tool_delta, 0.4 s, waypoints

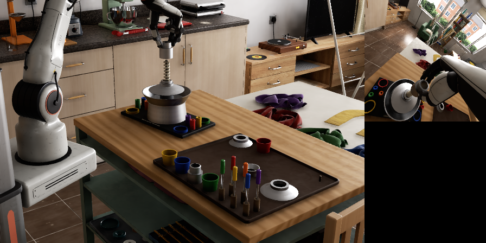R -65 492 2091, 2 100 1, 83 -2 55, 32, tips 21 41 176, 34 94 178, 9 94 177, -15 61 79, -31 59 72. Base. Camera 1703, 0 37 93, 100 0 0

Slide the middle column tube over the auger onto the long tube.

R498499553499502500485t502523493i498486496m500489496r500500500l501500500 B500500500
